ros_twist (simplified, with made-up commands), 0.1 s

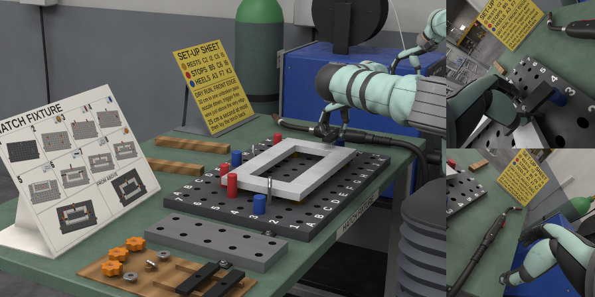R 411 -441 186, 0 0 -100, 100 -8 0, 64, tips 13 1 104, 18 78 105, 3 77 105. L 492 -165 70, 0 0 -100, -99 -12 0, 20, tips 11 -22 104, 16 -55 106, 3 -56 105. Base. Camera -351 1454 623, 58 -75 -32, -79 -61 0

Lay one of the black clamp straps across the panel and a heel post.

right_twist: {linear: {x: 0.000, y: 0.000, z: 0.000}, angular: {x: 0.00, y: 0.00, z: 0.00}}
right_gripper: {position: 0.064}
right_thumb: {thumb_x: 0.000, thumb_y: 0.000, thumb_z: 0.000}
right_index: {index_x: 0.000, index_y: 0.000, index_z: 0.000}
right_middle: {middle_x: 0.000, middle_y: 0.000, middle_z: 0.000}
left_twist: {linear: {x: 0.003, y: -0.004, z: -0.049}, angular: {x: 0.00, y: 0.00, z: 0.00}}
left_gripper: {position: 0.005}
left_thumb: {thumb_x: 0.000, thumb_y: 0.000, thumb_z: 0.000}
left_index: {index_x: 0.000, index_y: 0.000, index_z: 0.000}
left_middle: {middle_x: 0.000, middle_y: 0.000, middle_z: 0.000}
cmd_vel: {linear: {x: 0.000, y: 0.000}, angular: {z: 0.00}}
